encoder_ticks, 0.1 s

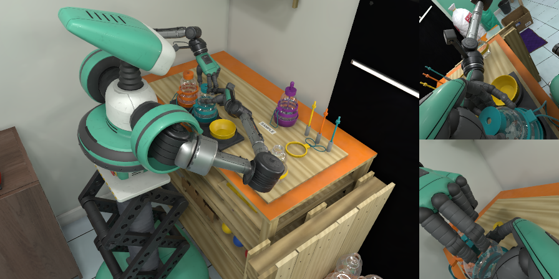R joints 67 37 -81 106 109 -18 33, 412 132 1010, -45 82 -34, 88 48 0, 66, tips 17 8 125, 23 89 129, 6 88 125, -10 43 56, -22 42 51. L joints 85 65 -71 116 113 -71 -38, 405 139 1053, 0 0 -100, -6 100 0, 41, tips 18 -15 125, 24 -70 126, 5 -72 126, -10 -42 56, -22 -42 51. Torso joints 281. Base. Camera -295 -858 1848, 44 61 -66, 82 -57 2
2814,2471,1121,3249,3287,1838,2429,66,17,8,125,23,89,129,6,88,125,-10,43,56,-22,42,51,3020,2784,1240,3364,3329,1238,1617,41,18,-15,125,24,-70,126,5,-72,126,-10,-42,56,-22,-42,51,281,0,0,2048

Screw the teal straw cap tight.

2805,2483,1142,3251,3305,1819,2410,89,16,-10,123,23,100,126,7,101,125,-10,41,62,-22,40,55,3030,2779,1248,3359,3337,1225,1624,60,15,-6,125,24,-83,126,6,-83,126,-10,-39,59,-21,-39,54,281,0,0,2048
